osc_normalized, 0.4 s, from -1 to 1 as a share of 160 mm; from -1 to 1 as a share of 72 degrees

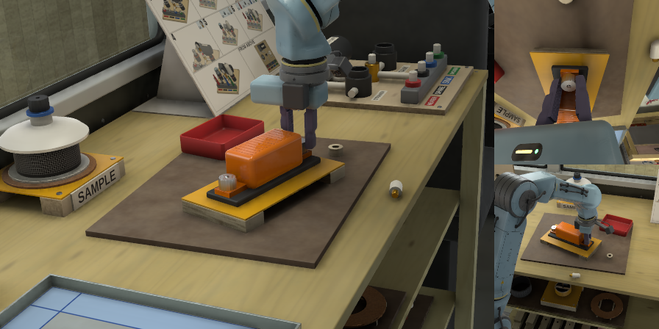R 500 -192 926, 0 0 -100, -100 3 0, 23. Camera 97 807 1331, 42 -83 -38, -90 -43 -6

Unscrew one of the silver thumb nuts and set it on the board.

[-0.012, 0.012, 0.001, 0.001, -0.001, -0.124, -0.04]
